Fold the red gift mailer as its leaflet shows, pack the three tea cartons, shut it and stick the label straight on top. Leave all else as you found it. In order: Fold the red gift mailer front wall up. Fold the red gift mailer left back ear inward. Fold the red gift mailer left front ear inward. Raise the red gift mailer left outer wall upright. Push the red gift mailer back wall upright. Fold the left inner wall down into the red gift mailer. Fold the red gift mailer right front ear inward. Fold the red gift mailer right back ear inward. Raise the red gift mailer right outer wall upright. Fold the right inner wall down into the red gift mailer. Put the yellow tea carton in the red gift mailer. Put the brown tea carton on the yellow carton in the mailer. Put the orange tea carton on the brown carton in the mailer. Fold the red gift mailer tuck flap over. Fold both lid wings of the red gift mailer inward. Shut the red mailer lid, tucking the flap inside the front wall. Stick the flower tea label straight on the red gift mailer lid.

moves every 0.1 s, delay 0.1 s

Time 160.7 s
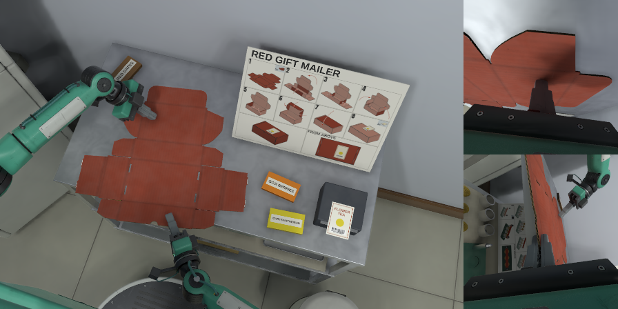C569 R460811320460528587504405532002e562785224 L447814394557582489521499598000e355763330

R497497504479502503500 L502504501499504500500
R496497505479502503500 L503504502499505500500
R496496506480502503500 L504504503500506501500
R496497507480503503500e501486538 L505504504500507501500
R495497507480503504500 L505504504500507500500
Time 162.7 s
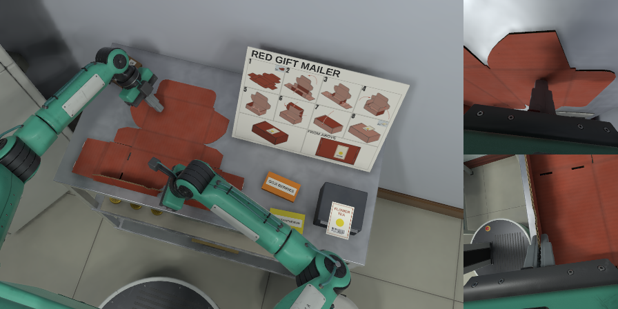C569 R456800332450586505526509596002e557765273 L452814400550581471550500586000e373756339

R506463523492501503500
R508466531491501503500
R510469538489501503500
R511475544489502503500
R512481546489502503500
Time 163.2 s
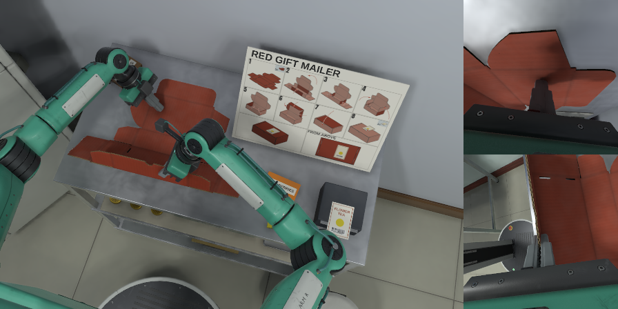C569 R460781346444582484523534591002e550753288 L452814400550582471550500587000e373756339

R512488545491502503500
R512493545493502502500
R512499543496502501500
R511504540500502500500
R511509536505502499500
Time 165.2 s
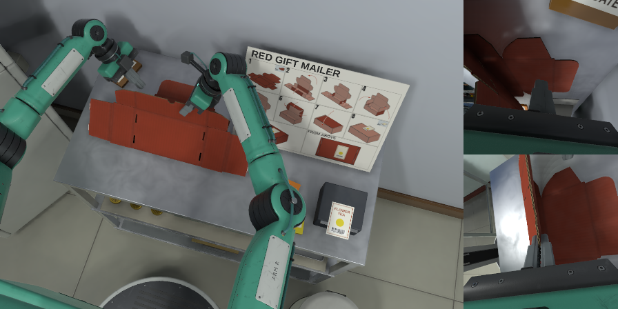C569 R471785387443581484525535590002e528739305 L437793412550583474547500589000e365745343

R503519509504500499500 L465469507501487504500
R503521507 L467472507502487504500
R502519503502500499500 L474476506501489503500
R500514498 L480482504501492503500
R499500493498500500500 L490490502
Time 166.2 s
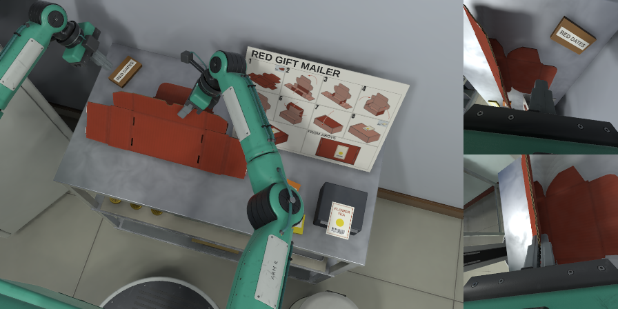C569 R469779379441577476524545586002e532740304 L421779416548587487526500596000e350740341

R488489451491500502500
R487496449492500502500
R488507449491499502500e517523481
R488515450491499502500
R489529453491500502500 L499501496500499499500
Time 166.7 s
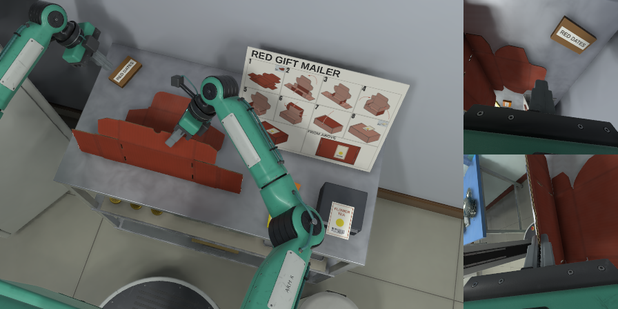C569 R462776355437569464521559578002e542751294 L420779416548587487527500596000e350740341

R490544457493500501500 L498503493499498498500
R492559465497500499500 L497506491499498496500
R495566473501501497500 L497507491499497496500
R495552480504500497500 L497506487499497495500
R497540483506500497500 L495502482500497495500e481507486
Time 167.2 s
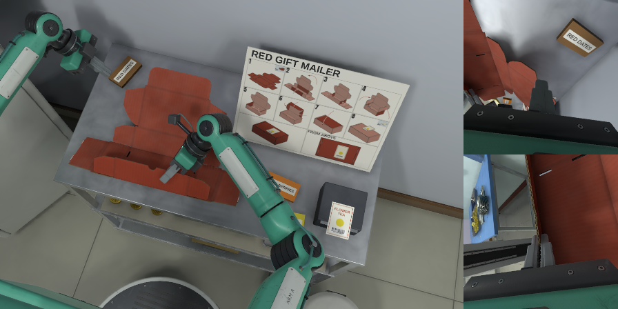C569 R457799339436563457519567572002e544766282 L419782412554583488522500597000e343745336

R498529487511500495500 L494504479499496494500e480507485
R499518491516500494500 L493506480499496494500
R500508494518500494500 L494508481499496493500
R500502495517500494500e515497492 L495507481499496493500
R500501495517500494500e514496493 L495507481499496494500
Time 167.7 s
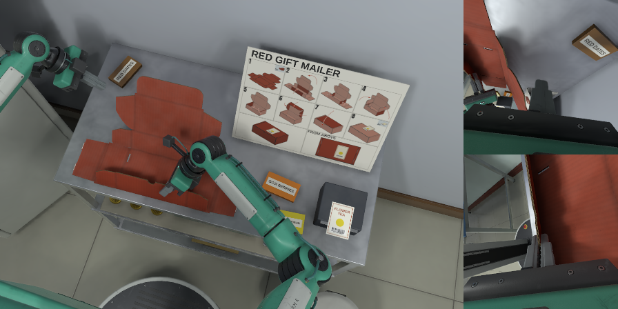C569 R456807334441577477523543587002e550769275 L415785402564576491515499599000e331749327

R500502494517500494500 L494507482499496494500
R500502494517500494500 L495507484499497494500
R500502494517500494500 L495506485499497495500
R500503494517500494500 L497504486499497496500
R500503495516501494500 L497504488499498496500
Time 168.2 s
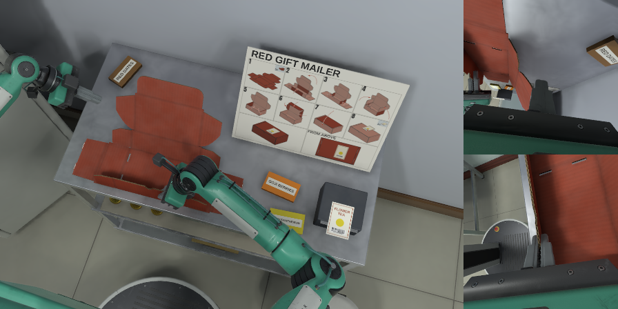C569 R456806332449586505526510596002e556768270 L412789394571570495508500600000e323752318

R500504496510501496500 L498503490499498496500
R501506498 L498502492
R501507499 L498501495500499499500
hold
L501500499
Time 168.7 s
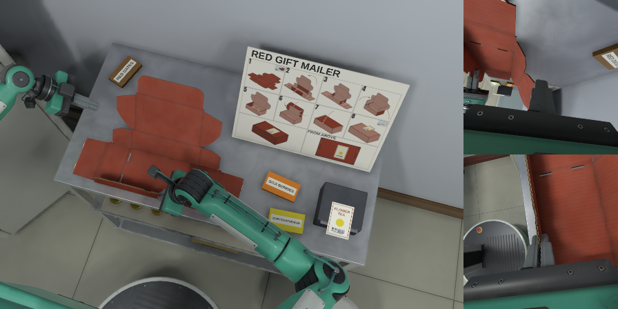C569 R455806331451586513526500596002e557768269 L411790391574567496506500600000e320753314

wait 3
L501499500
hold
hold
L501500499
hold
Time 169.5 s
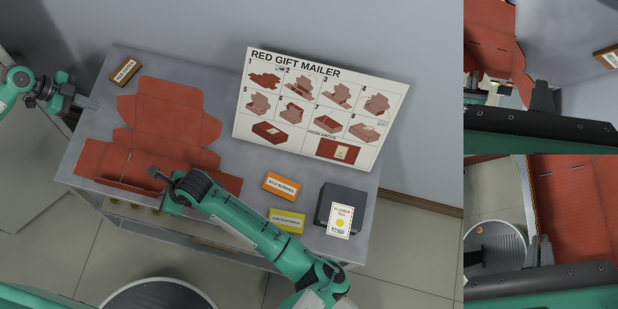C569 R455806331451586513526500596002e557768269 L411790391574567496506500600000e320753315

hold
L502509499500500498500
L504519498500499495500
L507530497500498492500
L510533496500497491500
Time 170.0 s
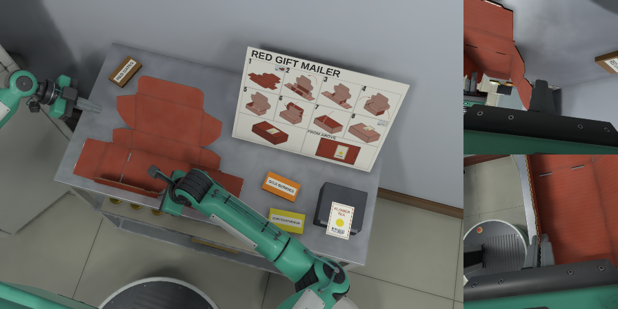C569 R455806331451586513526500596002e557768269 L412796391577563496505500600000e321756313

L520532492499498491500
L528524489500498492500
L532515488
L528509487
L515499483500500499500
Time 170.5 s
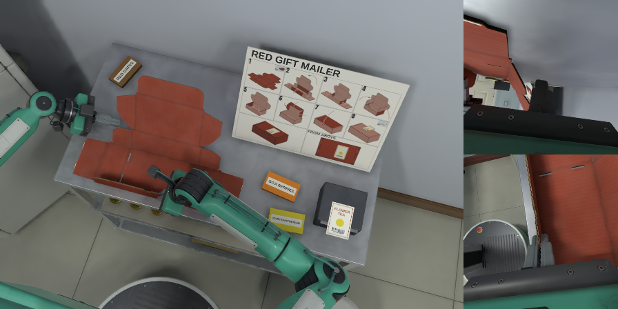C569 R455806331451586513526500596002e557768269 L425809386585553499501500600000e328768309

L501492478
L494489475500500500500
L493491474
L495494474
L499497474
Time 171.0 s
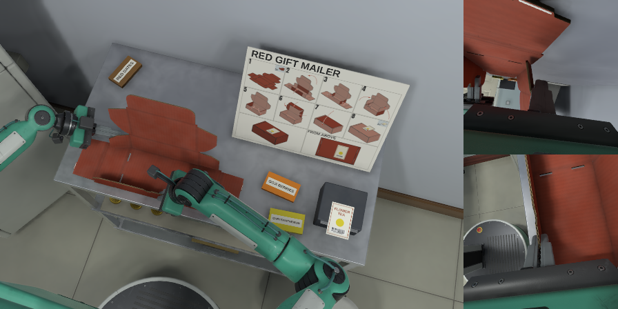C569 R455806331451586513526500596002e557768269 L424806374585553499501500600000e319765301

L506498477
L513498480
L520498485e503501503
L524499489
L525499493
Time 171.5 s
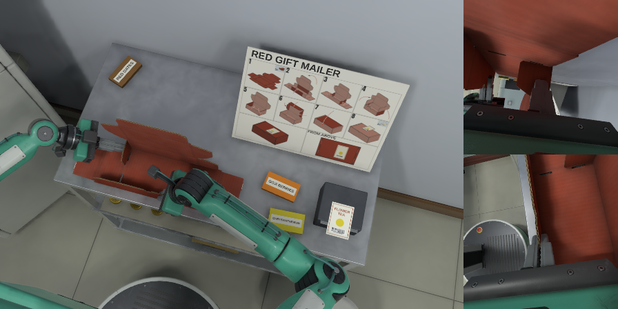C569 R455806331451586513526500596002e557768269 L429805365585553499501500600000e317765299

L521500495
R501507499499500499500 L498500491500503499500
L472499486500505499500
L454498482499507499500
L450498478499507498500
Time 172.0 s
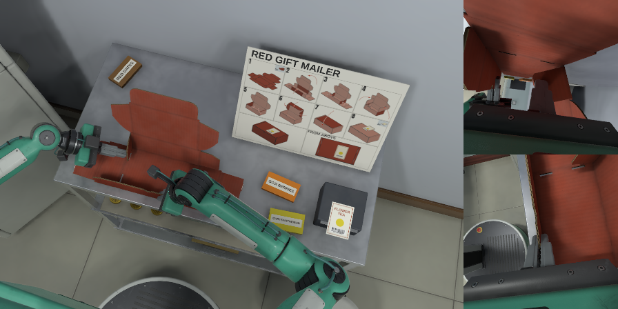C569 R455806331451586513526500596002e557768269 L425805359585552494507500600000e313763296

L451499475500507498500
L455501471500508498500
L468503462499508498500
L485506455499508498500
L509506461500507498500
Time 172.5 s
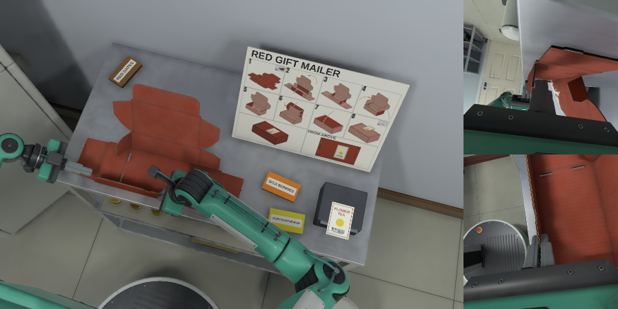C569 R455806331451586514526500596002e557768269 L405806342586549482520500598000e300752284

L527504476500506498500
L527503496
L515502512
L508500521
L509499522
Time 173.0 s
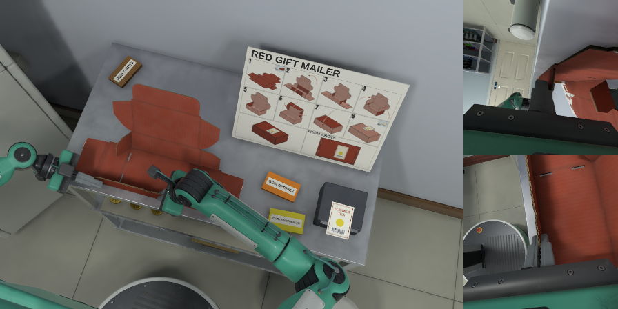C569 R455806331451586513526500596002e557768269 L414808340586547478525500597000e304758286

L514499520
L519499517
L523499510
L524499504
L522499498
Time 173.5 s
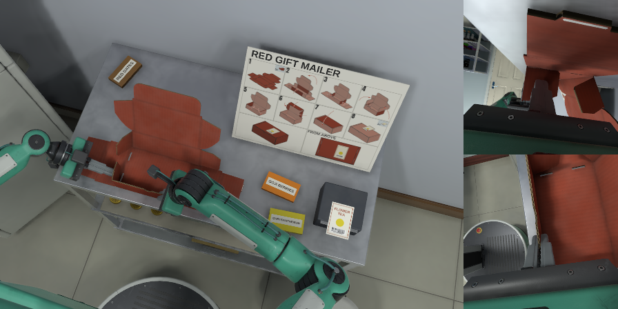C569 R455806331451586514527500596002e557768269 L424808348585547477525500597000e314765294

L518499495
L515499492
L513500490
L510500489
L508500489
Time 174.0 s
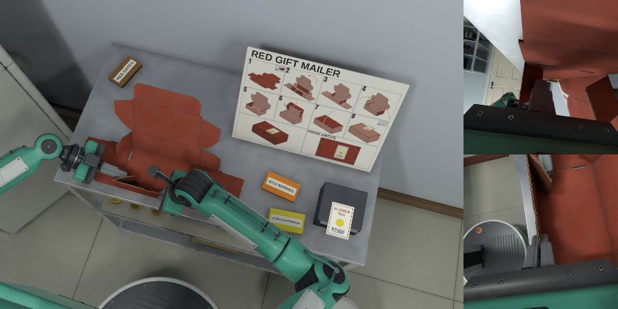C569 R455806331451586514527500596002e557768269 L432808345585547478525500597000e317768294

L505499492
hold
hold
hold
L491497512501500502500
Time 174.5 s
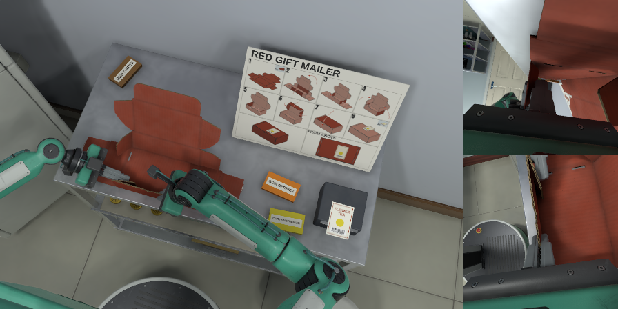C569 R455806331451586514527500596002e557768269 L433808343585547478525500597000e317768294

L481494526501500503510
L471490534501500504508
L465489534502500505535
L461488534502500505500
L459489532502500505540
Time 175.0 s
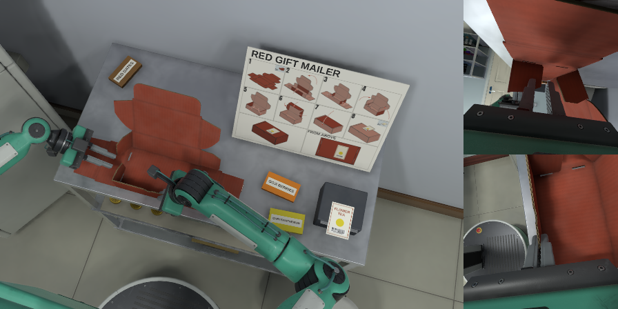C569 R455806331451586514527500596002e557768269 L420804357582553479525499597029e315763298

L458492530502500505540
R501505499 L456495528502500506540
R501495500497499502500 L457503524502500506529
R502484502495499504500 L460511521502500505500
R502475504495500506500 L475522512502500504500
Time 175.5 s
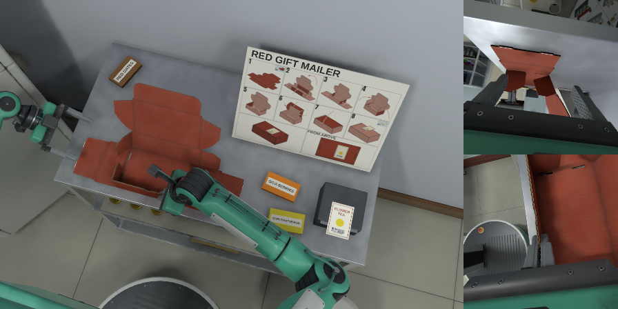C569 R456805332450586512526502596002e558768269 L397803372577561480526499597108e311755301

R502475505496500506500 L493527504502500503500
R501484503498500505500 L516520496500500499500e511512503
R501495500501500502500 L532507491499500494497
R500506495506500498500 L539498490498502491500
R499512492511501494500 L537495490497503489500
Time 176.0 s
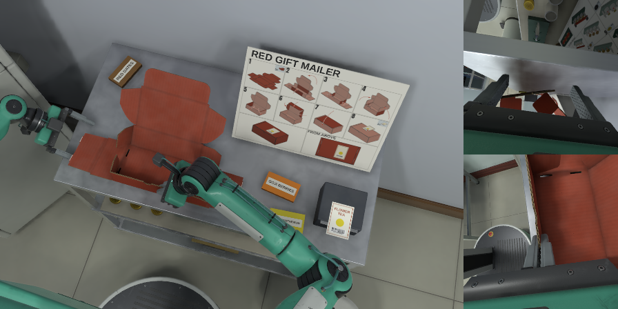C569 R456798333446583511526505596002e559766270 L403812372580557479527498596105e316761302

R498515492512501494500 L531495493496503491500
R498516494510500494500 L526495494493503494500
R499516495508500495500 L522493495489504496500
R499515495509500495500 L521492496485507498500
R499511494512499494500 L521492496485510498500
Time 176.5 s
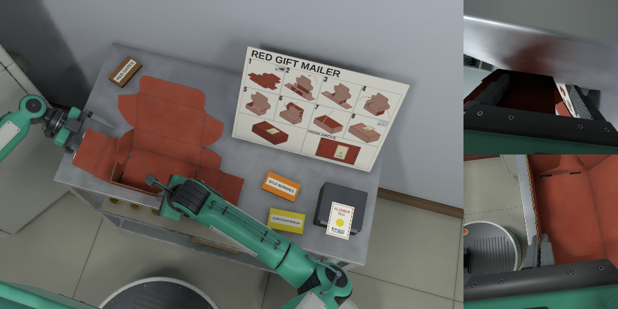C569 R455806330454585528527484595002e559770265 L416809369583543465535510593105e326767308

R500505494514499494500 L523492496486512498504
R500504495509499496500 L523495495491513499500
L522497496496515499500
L520498496499515499500
R500503499498500500500 L517498496501514500484
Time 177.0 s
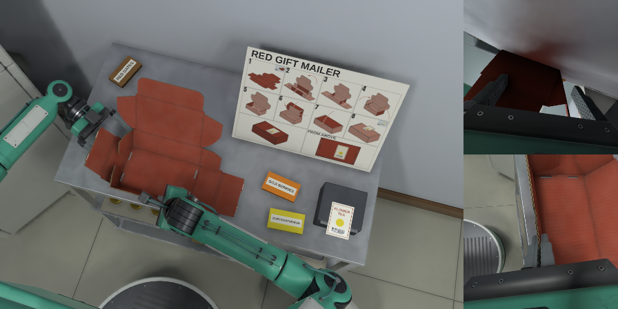C569 R455806329459582540526468591002e559772262 L427806367571534439557522579110e344768320

R501503500493499501500 L512498494504509501500
R501503502488499503500 L506495492506505501467
R501502503485500504500 L501497491508505500500
R501503503485500504500 L500499493509506500481
R501503503485500503500 L501501495509507501500
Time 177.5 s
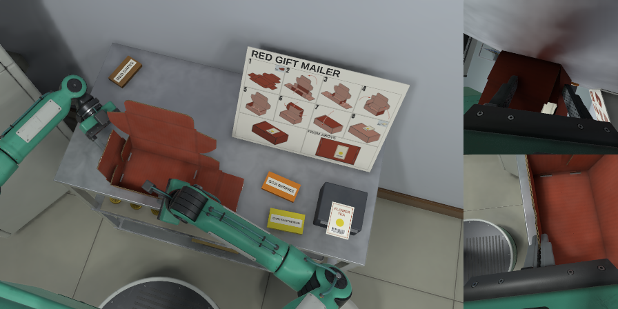C569 R455806330455585527526484595002e559770265 L430805365563541434567515573066e346768323

R502503503486501503500 L501500496508506501500
R501505502491501502500 L501500496505504500500
R501506501 L501500497502502500500
R501507500
hold
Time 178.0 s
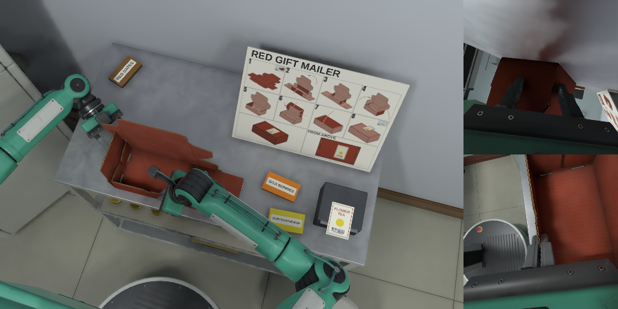C569 R456806331451586513526500597002e557768269 L430806364558548434572508569058e346766323

hold
L502500496499495500497
L503499495498490499495
L503499495498487499500
L503500495498486499496e482503486
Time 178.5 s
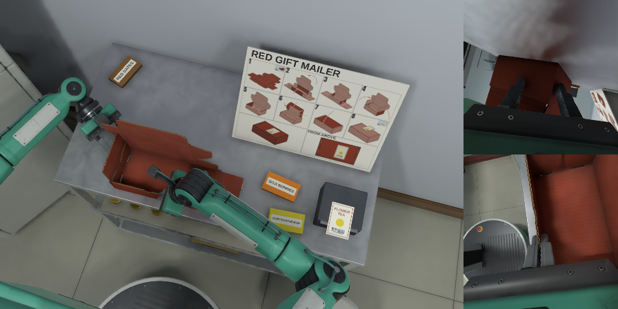C569 R456806331451586513525500597002e557768269 L431806364565546439565509576054e344767321

L504500494497486499500
L506500494498486499509
L507499497501486500500
L507499499504485500511
L506498499506484500500
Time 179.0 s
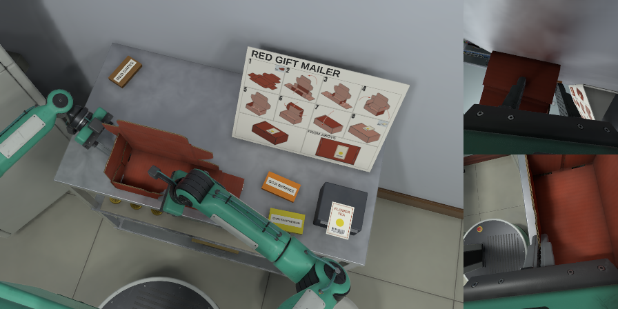C569 R456806331451586513527500596002e558768268 L430805364578546459543507590057e332768312

L503498499506482501507
L501498499506482502500
L501498499505482502500
L502497499505482501500
L502497499507482501500
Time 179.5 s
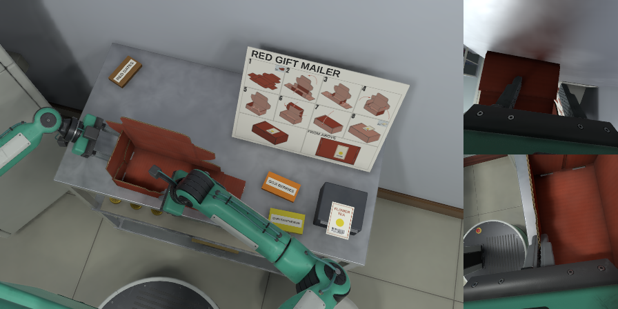C569 R456806332452586514528500596002e558768268 L428805365584553488515498599064e320766302

L503497497510487500500
L505496496513492500495
L506496496515495500500
L506496496515496500497
L506496495515496500500
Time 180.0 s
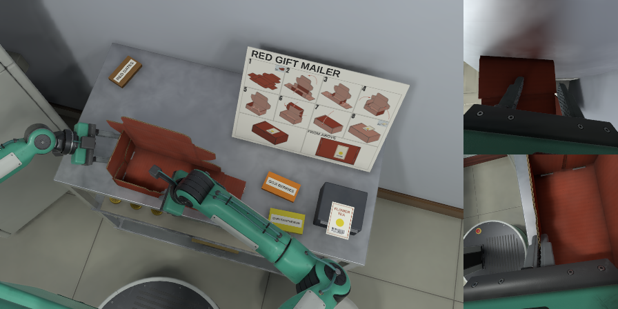C569 R457806332452586515529500596002e558768268 L427803365583554511503475597054e313763296

L506495495516496500497
L506496495516496500500
L506496495515497499500
L507496495515500499500
L508496495515502500500
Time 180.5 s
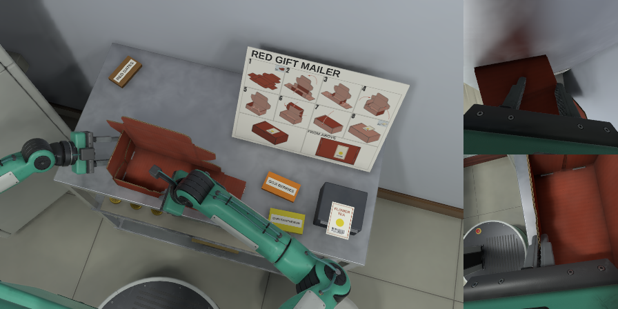C569 R457806332452586515529500596002e558768268 L426801363581551529501449586051e309761291

L508496496515502500500
L508496495515503499496
L508496495515503499500
L508497495514503500500
L507498496509502499500
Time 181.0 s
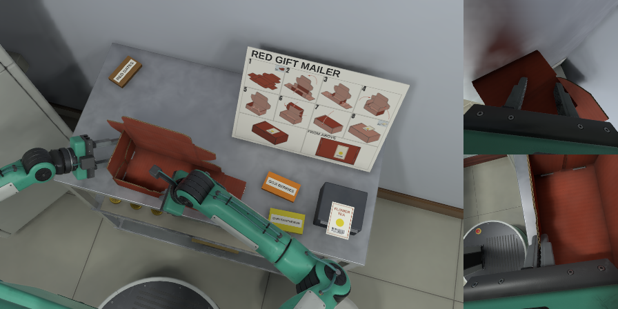C569 R457806332452586515529500596002e558768268 L427800363581544538508428568046e308761288

hold
hold
hold
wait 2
L507498497505501499500
L507497496511503500497
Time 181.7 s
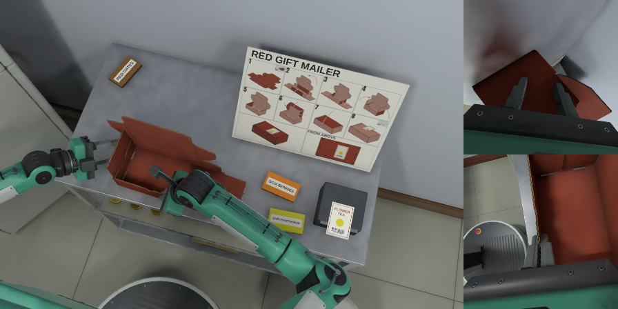C569 R457806332452586515529500596002e558768268 L427800362582543539509425565047e307761288

L508497495512505504500
L508498495510507509500
L509498496509508511500
L509499496509508512497
L509499496509508512500
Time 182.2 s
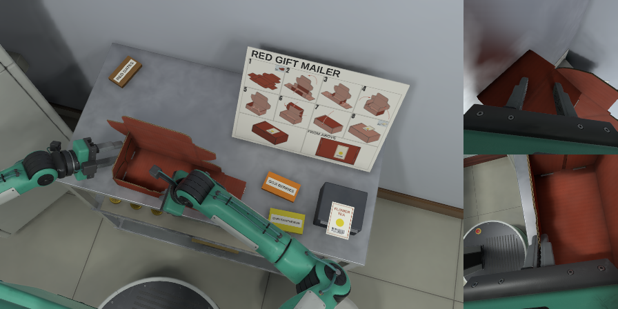C569 R457806332452586515529500596002e558768268 L428799361578549538530416546041e308760289

L509499495509509512500
L508500495508509512500
L508500494508509512497
L508501494508507514500e509502513
L508501494507505516500
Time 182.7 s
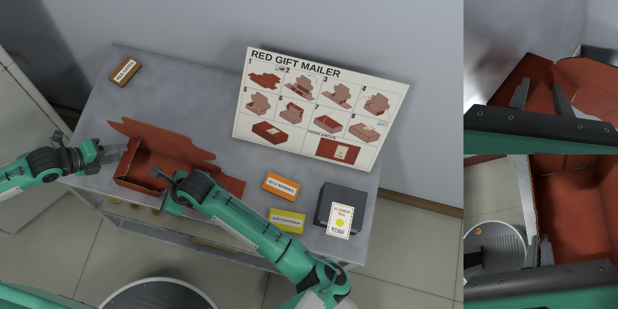C569 R457806332452586515529500596002e558768268 L430799361570561537555421526039e310760295

L508502495506504516500
L508502495506504516500
L507503495506504516497
L507503495506504516500
L507503495505504516500
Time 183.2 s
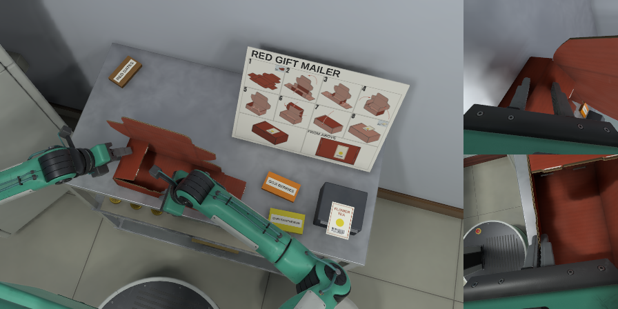C569 R457806332452586515529500596002e558768268 L431799360550575543579440514036e317763301

L507503496506504516500
L506503496507503514500
L505504496508502513500
L504504497508502512500e515507509
L503505497508502512500e515506509
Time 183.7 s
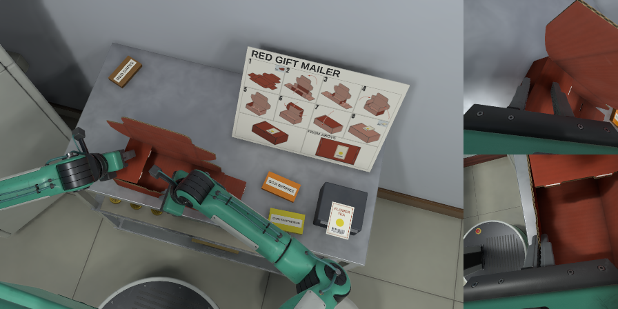C569 R457806332452586515529500596002e558768268 L432799359530580553593463503036e326767307

L503505497508502512500
L503506497508502512500
L502507498506503512500
L501508498505505512503
L500509498504506512500
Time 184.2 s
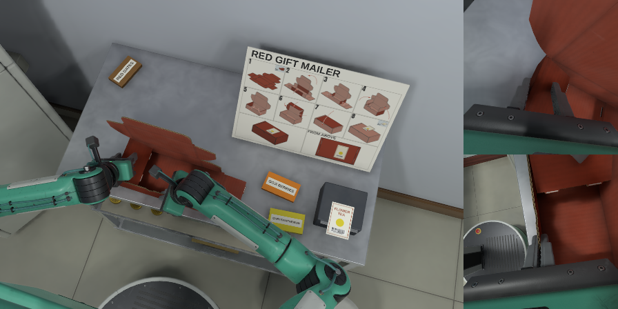C569 R457806332452586515529500596002e558769268 L433801359515576563599485495039e333770310

L499509498504506512496
L498508499503504510500
L498509499501503507494
L498510499501501506500
L499512500501502505500
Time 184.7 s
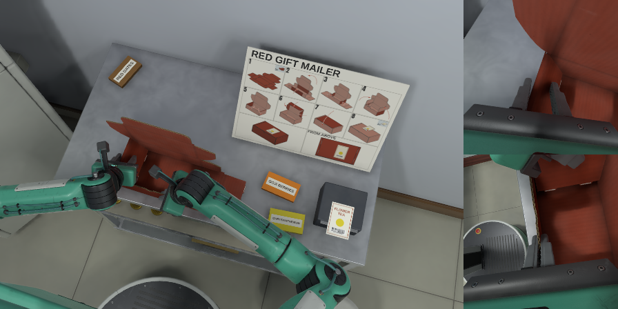C569 R457806331452586515529500596002e558769268 L432804359507574567599502488032e335770312

L501513502500504502500e497497501
L502515504499507498506
L503517505499508497500
R497507498498498500500 L501514506499508497484
L498507504
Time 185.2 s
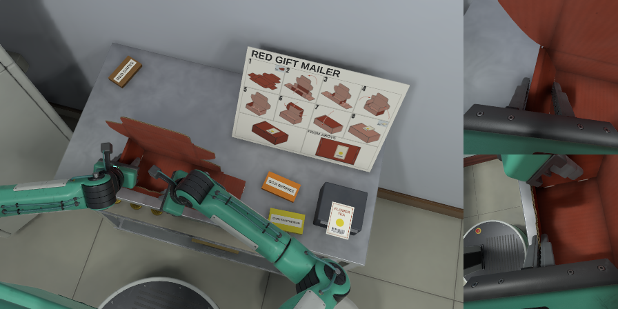C569 R456806332451586515528500596002e558768268 L433810360515574565597501476032e331768311

L495502503500502499490
L494500502500500501490
L493499502500499501490
L495500502500499502490
L497500502500499502491
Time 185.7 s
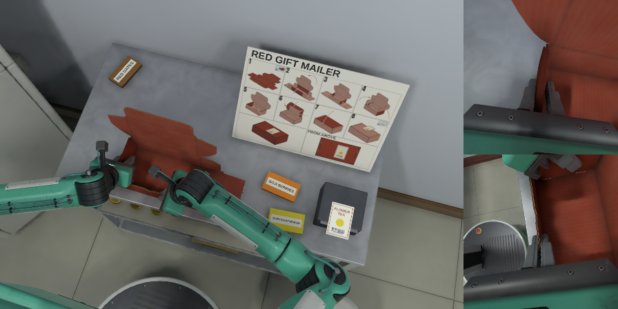C569 R456806332451586514528500596002e558768268 L431810361519574564596499473013e328766310

L499501501500499502494
L500501501500498501495
L500501501500498501495
hold
L500501501500499500506
L500505501
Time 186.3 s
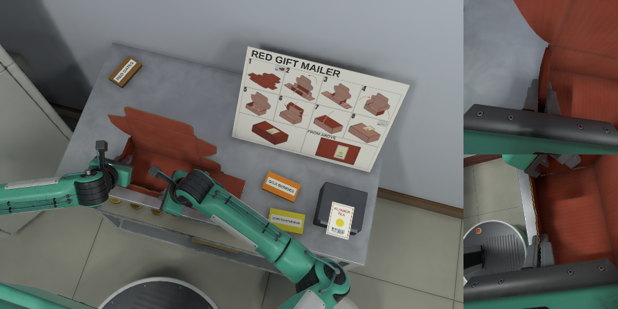C569 R456806332451586514528500596002e558768268 L430810361518574564596500473009e328766311

L500510501
L500514501
L500518501500498501510
L498517501501498505504
L497514502503498509509
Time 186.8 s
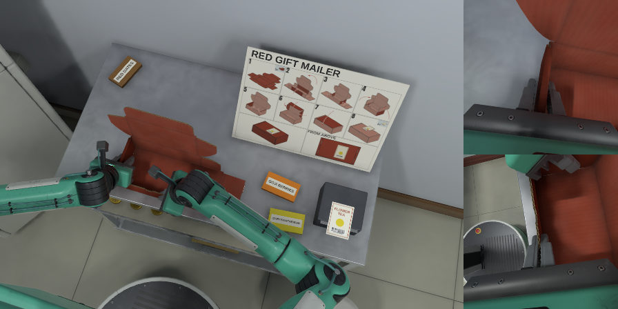C569 R456806332452586515528499596002e557768268 L430811361517575564596501473018e328766310

L496513503505499511500e513507505
L496512503506498511500
L497505503506498508500
L499499503
L500502503
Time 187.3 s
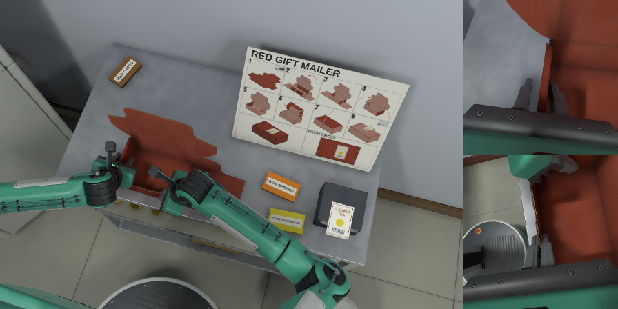C569 R456806332451586515528500596002e558769268 L428811361506576565595516473029e332767314

L500508502
L500514501
L500518501
hold
hold
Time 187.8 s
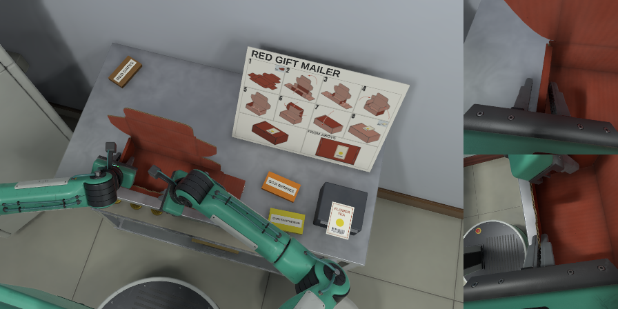C569 R456806332452586515528499596002e557768268 L429812362506575565595516473028e333767313

hold
L500515502
hold
hold
L501509502505499496485
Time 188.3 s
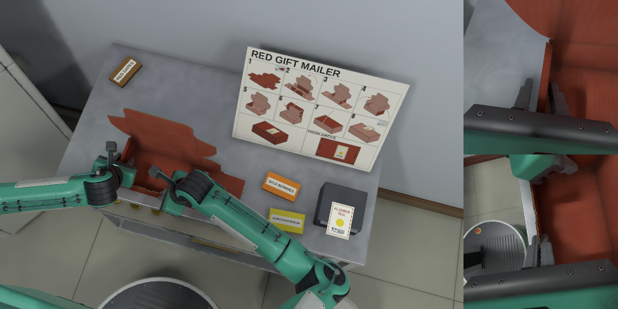C569 R456806332452586515528499596002e557769269 L429812361506577564595516473028e333767313

R498506498498498500523 L503503501503499491472
R498505498 L503498501503498489500
R498501499 L502494501504498490500
L501494501504498495500
R502494498
